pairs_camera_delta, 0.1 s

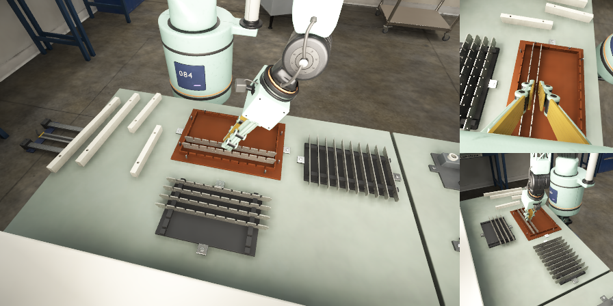R 1 -36 703, -44 48 76, 21 -77 60, 13. Camera 581, 3 -61 -79

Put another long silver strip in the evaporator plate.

position x=+0 y=+0 z=+0 rotation rx=+0.0 ry=+0.1 rz=+0.0
